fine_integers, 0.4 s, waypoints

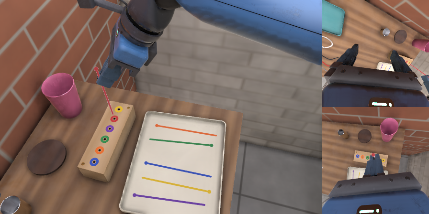R 658 155 187, 25 51 -82, 89 -45 -1, 3. L 480 409 199, 25 6 -97, 82 -55 18, 94. Camera 297 212 556, 54 -25 -80, -48 -88 -5
65848,15502,18708,-23203,-14306,-7224,270,48030,40874,19891,26766,14605,3742,9400

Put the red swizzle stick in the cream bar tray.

61529,12455,18184,-21074,-18705,-8311,15,48032,40868,19895,26766,14603,3749,9400
